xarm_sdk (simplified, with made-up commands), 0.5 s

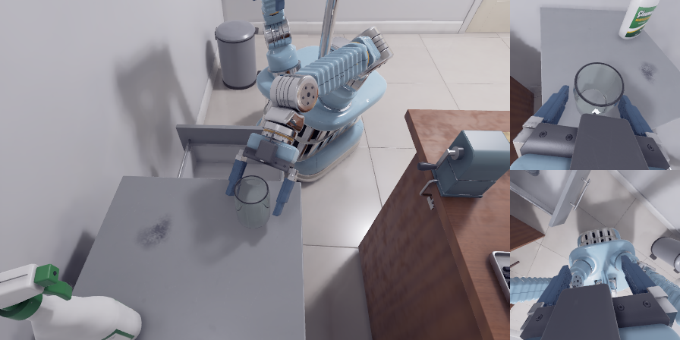R 312 15 506, 0 0 -100, 0 -100 0, 94. L 752 458 390, 75 30 -59, 37 -93 0, 94. Camera 932 699 877, -37 -48 -79, -76 65 -4
right.set_servo_cartesian([312.3, 14.6, 505.7, 179.9, 0.1, 0.1])
right.set_gripper_position(850)
left.set_servo_cartesian([752.1, 457.7, 389.9, 179.7, -53.8, 22.1])
left.set_gripper_position(846)

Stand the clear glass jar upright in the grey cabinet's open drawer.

right.set_servo_cartesian([312.3, 14.7, 505.7, 180.0, 0.1, 0.1])
left.set_servo_cartesian([758.5, 460.5, 386.9, 179.8, -54.0, 22.1])
